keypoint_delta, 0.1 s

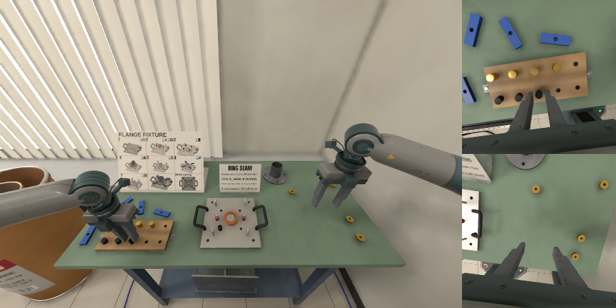R 337 461 346, 0 100 0, 100 0 0, 66. L -361 563 274, 0 100 0, 100 0 0, 27. Base. Head 0 35. Camera 758, 0 58 81, 100 0 0

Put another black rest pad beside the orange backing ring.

R500500500 L500517499500500500500500500 B500500500
